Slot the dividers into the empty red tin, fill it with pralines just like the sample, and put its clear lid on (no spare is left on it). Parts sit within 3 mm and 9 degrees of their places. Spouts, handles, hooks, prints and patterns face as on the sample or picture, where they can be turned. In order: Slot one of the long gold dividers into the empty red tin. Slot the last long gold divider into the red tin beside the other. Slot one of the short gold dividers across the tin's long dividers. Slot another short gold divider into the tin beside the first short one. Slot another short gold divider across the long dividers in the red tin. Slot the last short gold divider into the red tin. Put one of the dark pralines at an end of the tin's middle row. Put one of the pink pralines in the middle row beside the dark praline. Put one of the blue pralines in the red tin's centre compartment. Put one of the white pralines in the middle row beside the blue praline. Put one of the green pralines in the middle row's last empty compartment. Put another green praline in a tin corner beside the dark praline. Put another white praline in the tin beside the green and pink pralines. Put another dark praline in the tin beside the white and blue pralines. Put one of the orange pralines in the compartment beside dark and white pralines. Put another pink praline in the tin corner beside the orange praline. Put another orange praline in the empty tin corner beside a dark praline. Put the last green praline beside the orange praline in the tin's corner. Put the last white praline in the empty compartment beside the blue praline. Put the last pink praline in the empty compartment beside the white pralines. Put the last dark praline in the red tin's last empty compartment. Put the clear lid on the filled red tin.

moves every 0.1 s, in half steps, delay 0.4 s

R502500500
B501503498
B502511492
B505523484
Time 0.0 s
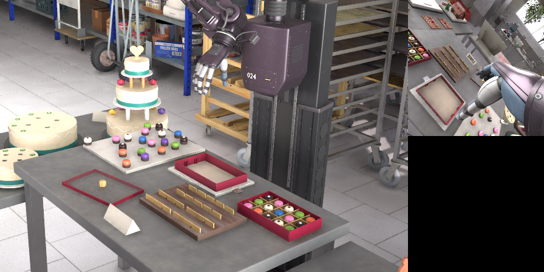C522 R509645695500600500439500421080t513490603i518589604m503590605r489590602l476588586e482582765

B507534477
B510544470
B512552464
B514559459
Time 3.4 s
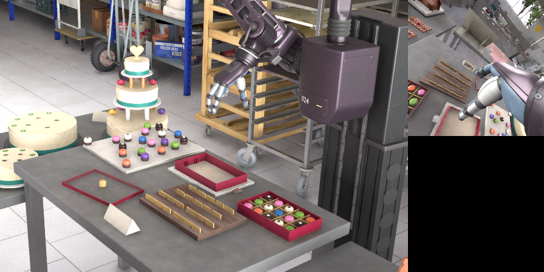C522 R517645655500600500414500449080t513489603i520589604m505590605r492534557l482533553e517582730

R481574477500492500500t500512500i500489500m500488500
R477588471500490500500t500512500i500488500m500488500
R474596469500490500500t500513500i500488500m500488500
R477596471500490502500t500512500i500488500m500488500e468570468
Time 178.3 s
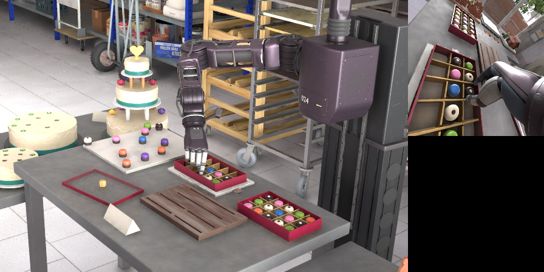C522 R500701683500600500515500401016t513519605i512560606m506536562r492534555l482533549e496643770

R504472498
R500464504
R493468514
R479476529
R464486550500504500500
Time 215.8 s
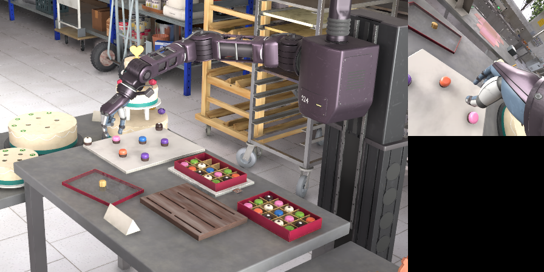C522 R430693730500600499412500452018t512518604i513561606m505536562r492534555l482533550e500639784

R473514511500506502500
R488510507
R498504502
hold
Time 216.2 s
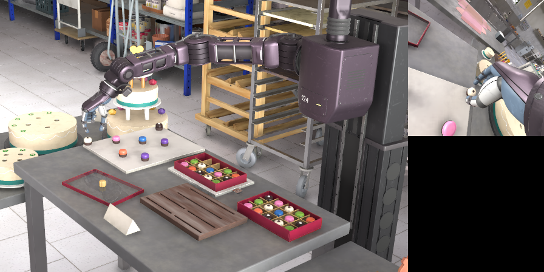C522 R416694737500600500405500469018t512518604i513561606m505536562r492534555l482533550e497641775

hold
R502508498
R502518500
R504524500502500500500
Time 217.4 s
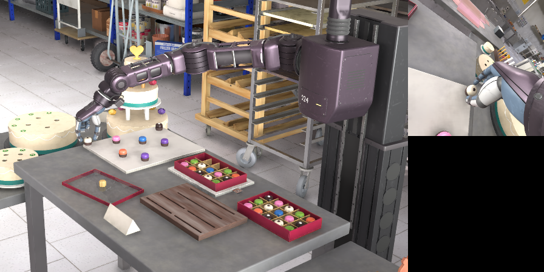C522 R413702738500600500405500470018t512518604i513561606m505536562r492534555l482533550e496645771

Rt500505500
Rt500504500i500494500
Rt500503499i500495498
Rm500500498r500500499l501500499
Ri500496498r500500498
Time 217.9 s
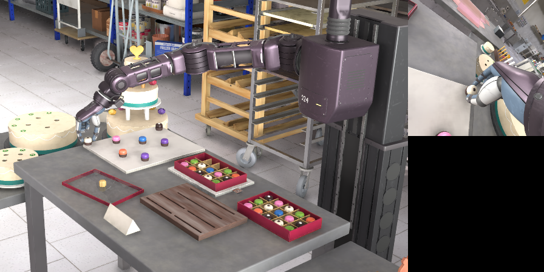C522 R413702738500600500405500470011t513522605i513555606m505536562r492534555l482533550e496645771

R504494498i500497499l500501498
R504490498m500500498r500500498
R504486500
R502484500
R502482498
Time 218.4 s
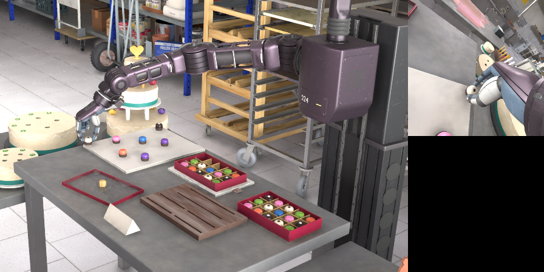C522 R413702738500600500405500470011t513521604i513554605m505536561r492534554l482533549e496645771

R502486498
hold
R504496500
hold
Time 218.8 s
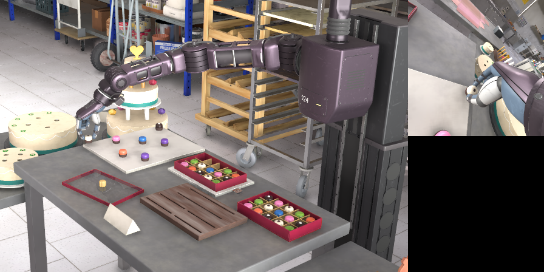C522 R413700738500600500405500470011t513521604i513554605m505537559r492534553l482534548e496644771

hold
hold
hold
R504482500
R508466498
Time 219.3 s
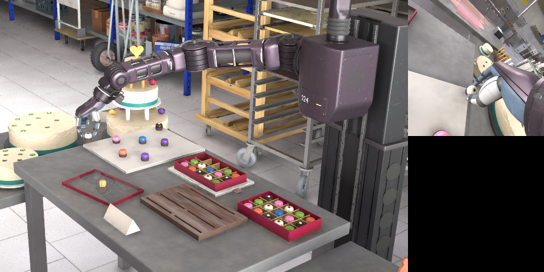C522 R413699738500600500405500470011t513521604i513554605m505537559r492534553l482534548e496644772

R522462491500496500500
R539472484500490500500
R563484473500478500500e519486553
R582492466500468500500e521486559
R594496459500462500500
R598498459498460498500
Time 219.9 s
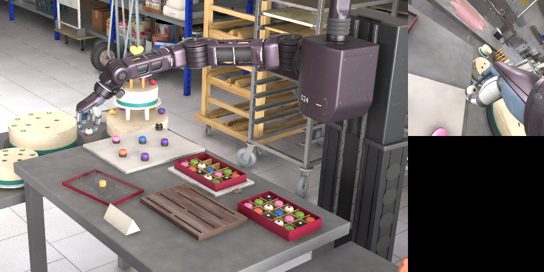C522 R416693737500600501405500468011t513521604i513554605m505537559r492534553l482534548e498641776

R600498457498460498500
R598500457500460498500
R598500457500460498500
R598498457500458498500
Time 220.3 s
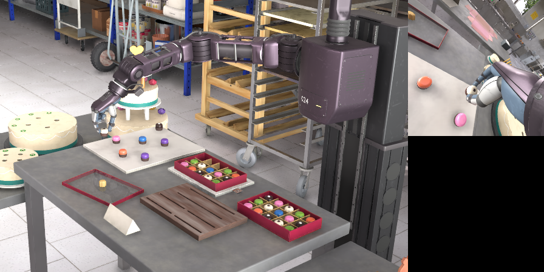C522 R431692730499600501414499449011t513521604i513554605m505537559r492534553l482534548e502639787

R598498457500458498500
R598500457500458498500e506496510
R598500457500460500500e504492508
R596500457500460500500
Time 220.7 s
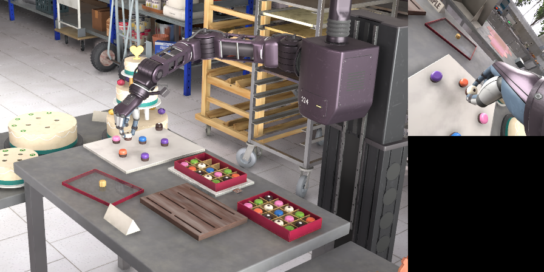C522 R451692722499600500431500428011t513521604i513554605m505537559r492534553l482534548e505639793

R596500457500460498500
R596500457500460498500
R598500459500460498500
R596498459500460498500
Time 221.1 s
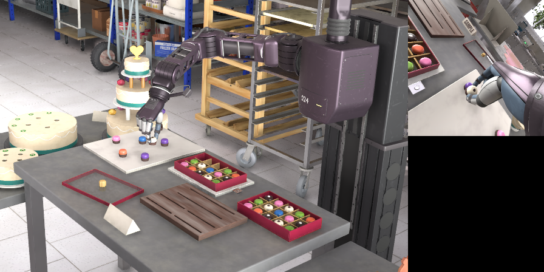C522 R470692714499600501454500411011t513521604i513554605m505537559r492534553l482534548e506638795

R594498457500460498500
R592500459500460500500
R586502462500464500500
R576502466500470498500
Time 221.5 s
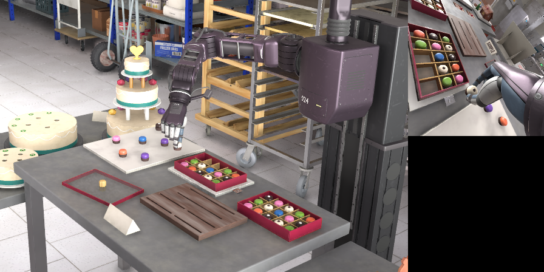C522 R488692705500600500480500402011t513521604i513554605m505537559r492534553l482534548e505639792

R561506473500478498500
R549512479500484500500
R531524486
R518534493
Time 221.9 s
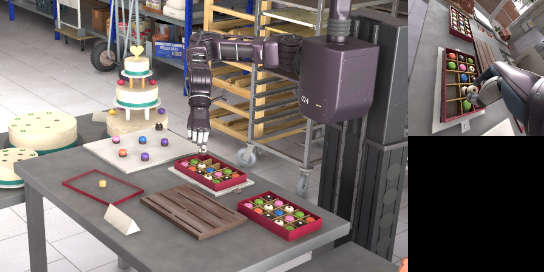C522 R506692698500600500506500400011t513521604i513554605m505537559r492534553l482534548e501640785

R506536498e500510496
R502530500
R502516498
R502506498
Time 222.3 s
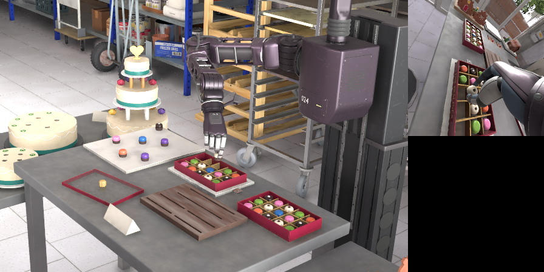C522 R514695694500600500515501401011t513521604i513554605m505537559r492534553l482534548e500643781

hold
hold
hold
Rt500502500i500498500
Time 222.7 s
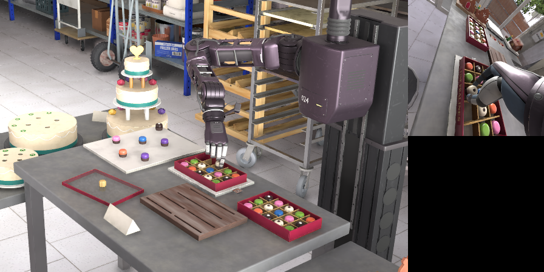C522 R515701694500600500515500401011t513521604i513554605m505537559r492534553l482534548e500644781

Rt500501500i500499500
Rt500499500i500501500
Rt500497500i500503500
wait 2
Rt501500500i500503500m500500501r500500501l500500501
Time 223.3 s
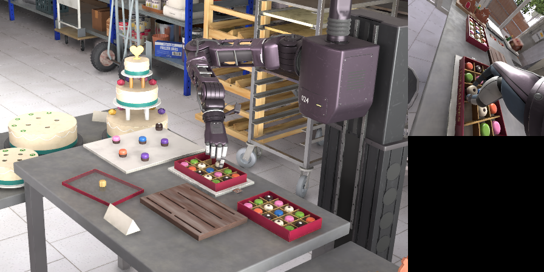C522 R514701694500600500515500401012t513521604i513554605m505537559r492534553l482534548e500644781

Rt500501500m500500502r500500502
Rl501499502
Rm500500502
R502494498t500498500i500502500r500500501
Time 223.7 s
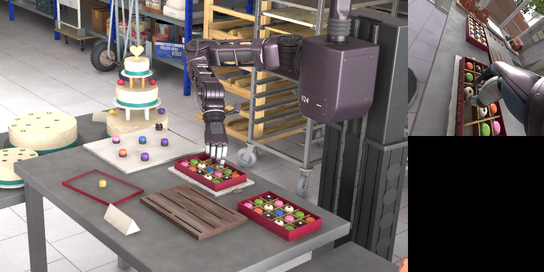C522 R514700694500600500515500401016t513519604i513559605m505536560r492534554l482534548e500644781

R502478498t500498500
R498464500m500500501
R488462507
R473472517500502500500
R448484533500506500500
R424490546500510500500
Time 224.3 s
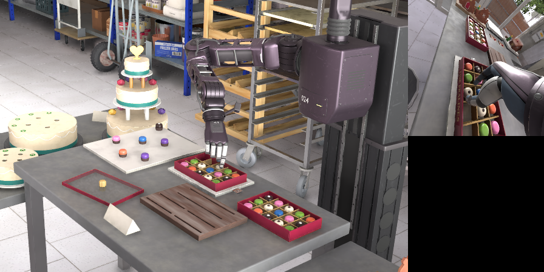C522 R514698694500600500515500401018t513518604i513561605m505536562r492534555l482533550e499643781

R409496557500514500500
R401498561500514500500
R401500561500514500500
R399500559500514500500
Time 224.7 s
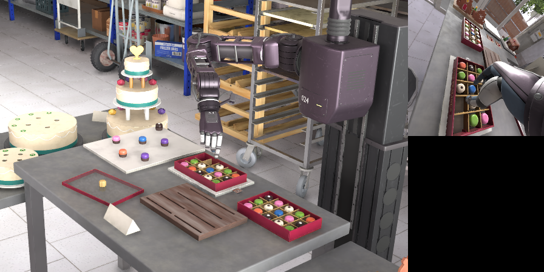C522 R507693698500600500512500401018t513518604i513561605m505536562r492534555l482533550e502640788

R401500559500514502500
R401500561502514502500
R399500561502514502500e502494504
R401498559500514500500
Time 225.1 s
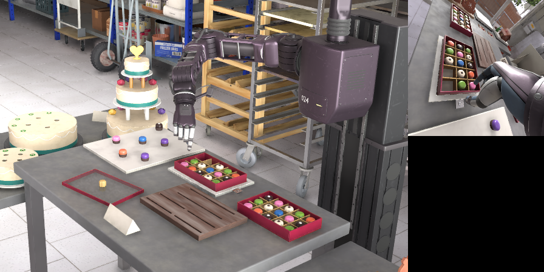C522 R487693711501600500503500400018t513518604i513561605m505536562r492534555l482533550e507639796

R401498559500516502500
R403500559500514502500
R411500555502514502500
R418500548502512500500
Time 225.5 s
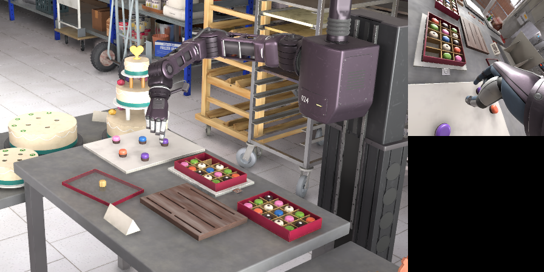C522 R466693723500600500493500400018t513518604i513561605m505536562r492534555l482533550e507639796

R430500542502510500500
R442504535500508502500
R457512526500506502500
R473518517
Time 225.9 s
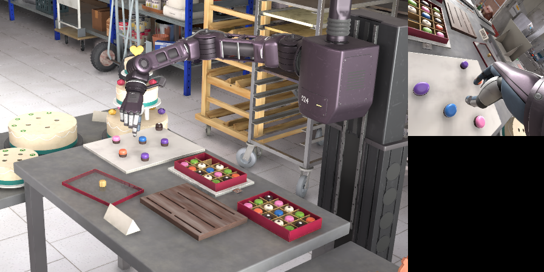C522 R447693735500600500483500401018t513518604i513561605m505536562r492534555l482533550e504640791

R486512509
hold
hold
R504498498
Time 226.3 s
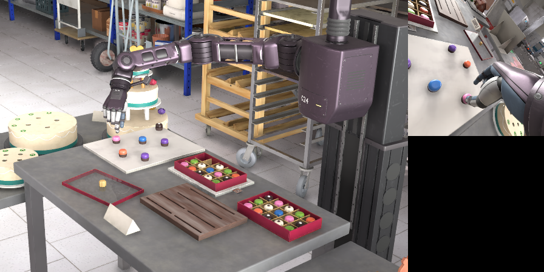C522 R436695742501600499479499402018t513518604i513561605m505536562r492534555l482533550e501643784

hold
R502504500
R502512502
R502520502
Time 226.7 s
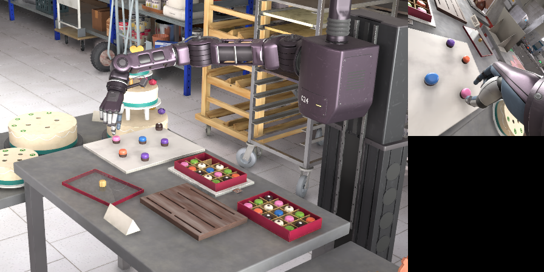C522 R435696743500600500478500402018t513518604i513561605m505536562r492534555l482533550e500643783

R502524500
R502522498
R504516498
R502508500
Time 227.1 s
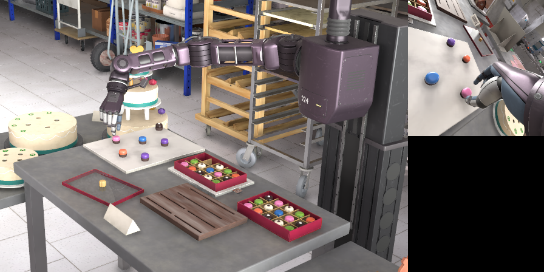C522 R435697743500600500479500402018t513518604i513561605m505536562r492534555l482533550e500644783

R502504500
hold
hold
Rt500510500i500490500
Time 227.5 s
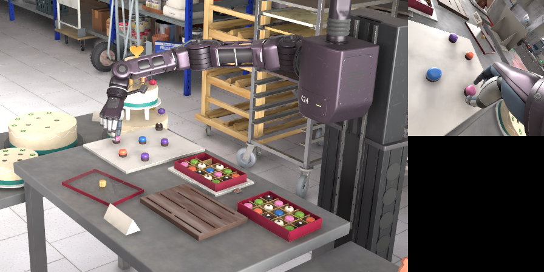C522 R435702743500600500479500402018t513518604i513561605m505536562r492534555l482533550e500646782

Rt500504500i500497500m500500499
Rt500504500i500496500m500501500
Ri500497499
Rt500503499i500495499m500500499r500500499l500500499
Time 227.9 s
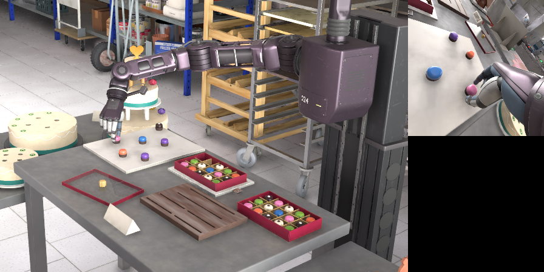C522 R435702743500600500478500402017t513519604i513560605m505536562r492534555l482533550e500646782

Rm500500498r500500498
R504496500l500500498
R504494500m500500498
R502490500r500500499l500501499
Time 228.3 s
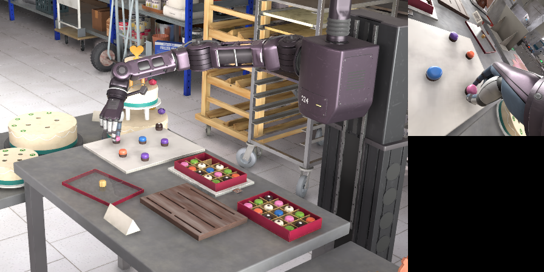C522 R435702743500600500478500402012t513522605i513556605m505537562r492534555l482533550e500646782

R502488498
R502484498
R504484498e500486504
R504486500
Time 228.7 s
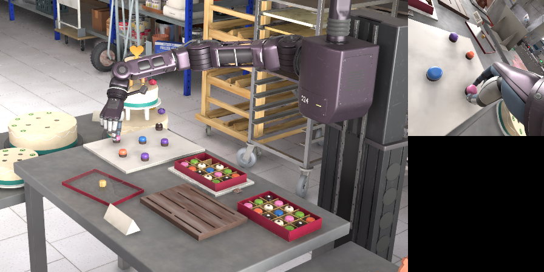C522 R435701743500600500479500402011t513522604i513555605m506537560r492534553l482533548e500646782

hold
hold
R502498498
hold
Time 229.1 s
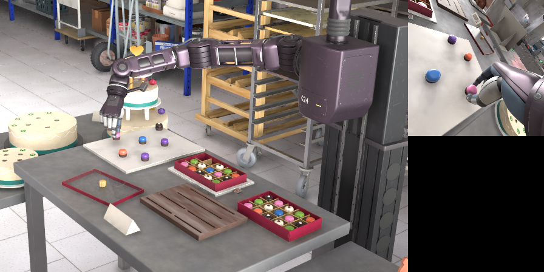C522 R435699743500600500478500402011t513522604i513555605m506537559r492534553l482534548e500644783

R502496498
R504482500
R506466498
R519464489
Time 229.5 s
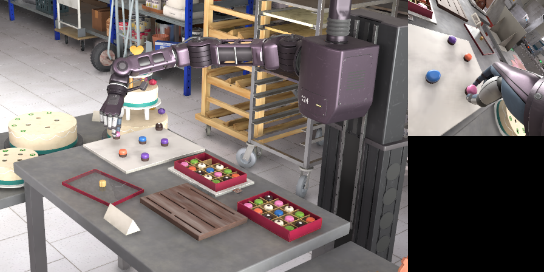C522 R435699743500600500478500402011t513522604i513555605m506537559r492534553l482534548e500644783

R537472480502496500500
R564484467500492500500
R584492454500488500500
R597496447500486500500
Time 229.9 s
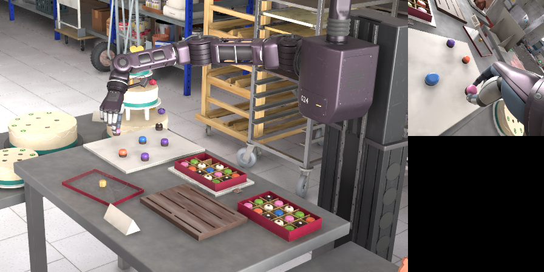C522 R436694742500600500478500402011t513522604i513555605m506537559r492534553l482534548e501641785

R603498443500484500500
R603498443500484500500
R603500441500484500500e511488517
R601500443500486498500e506490510
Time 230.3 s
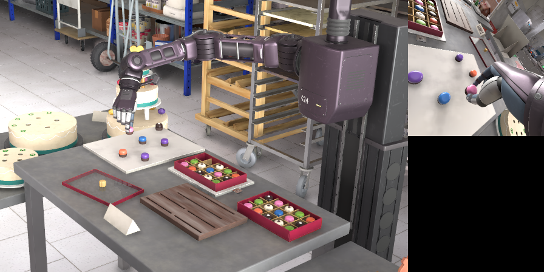C522 R451692734500600501486500401011t513522604i513555605m506537559r492534553l482534548e506640794

R603498441498484498500
R603500443500484498500
R603500443500484500500
R599500445500486498500
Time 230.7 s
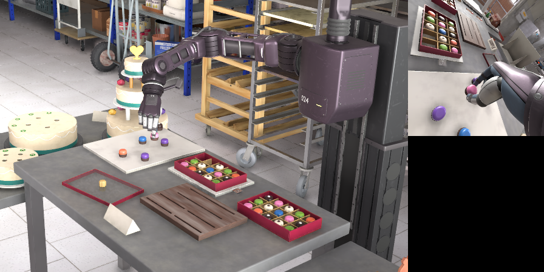C522 R471692722499600501496501400011t513522604i513555605m506537559r492534553l482534548e508638798

R591500447500486498500
R580500454500488498500
R570502460500490500500
R557506469500492500500
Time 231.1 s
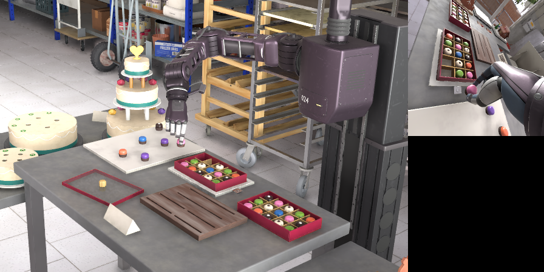C522 R491692711499600501506501400011t513522604i513555605m506537559r492534553l482534548e507638796

R547512474e487500479
R529524482
R514532491498498500500
R506536498
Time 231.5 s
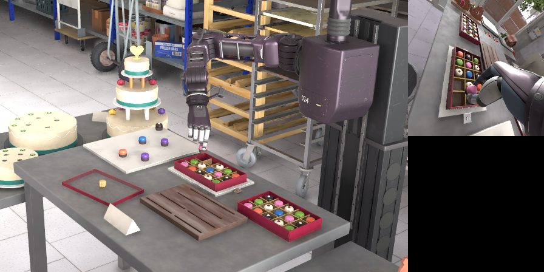C522 R505693703500600501514501401011t513522604i513555605m506537559r492534553l482534548e504640791

R502530500
R502518500
hold
hold
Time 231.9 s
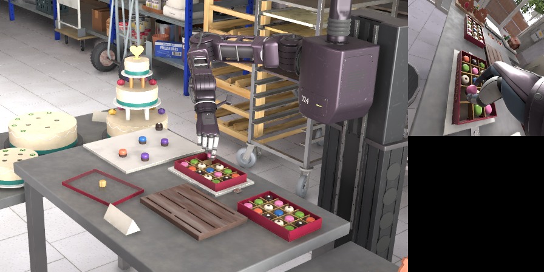C522 R509698701500600500515500401011t513522604i513555605m506537559r492534553l482534548e503642789

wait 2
R502500498t500502500i501498500
Rt500501500i500499500
Rt500499500i500501500
Rt500497500i500503500
Ri500503500
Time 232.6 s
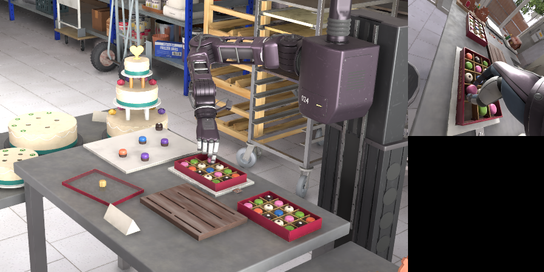C522 R509701701500600500515500401011t513522604i513555605m506537559r492534553l482534548e503643788

hold
Ri499502500m500500501r500500501l500500501
Ri500502500m500500502r500500502
Ri500501500
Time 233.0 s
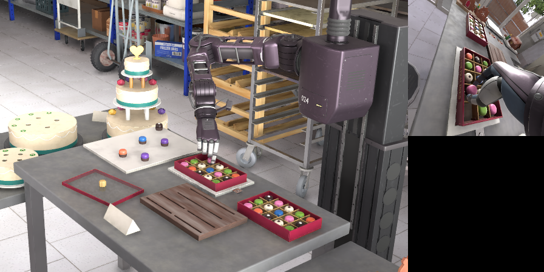C522 R509701701500600500515500401014t512520604i513557605m506537559r492534553l482534548e503643788

R502498498m500500502r500500502l500500501
R502494498t500498500i500502500
R502480500
R500466502
R496462508
R489470521500502500500
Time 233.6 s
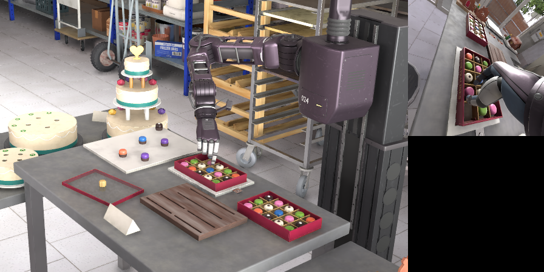C522 R509700701500600500515500401016t512519604i513559606m506537562r492534555l482534549e503643788

R476482543502506500500
R463488564500510500500
R454494580500512500500
R448498589500512500500
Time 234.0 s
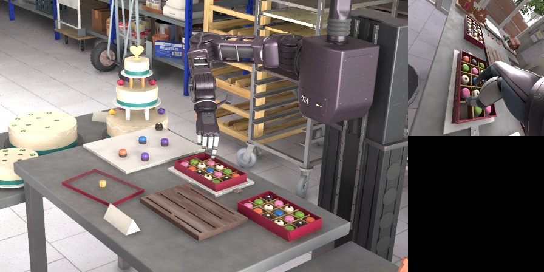C522 R508695702500600500515500401019t512517604i513561606m506537562r492534555l482534549e504640791

R447500593502514500500
R447500593502514500500
R447500593500514500500
R445500593500514500500
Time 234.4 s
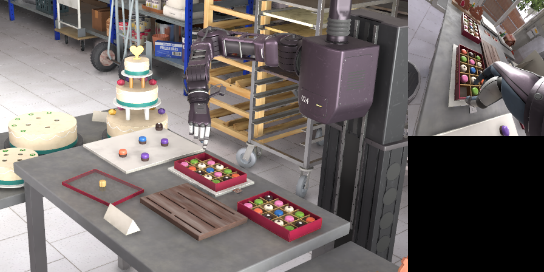C522 R500692716500600500508500400019t512517604i513561606m506537562r492534555l482534549e513638804

R445500593502514500500
R445500593502514502500
R447500591500514502500
R448498589500512500500
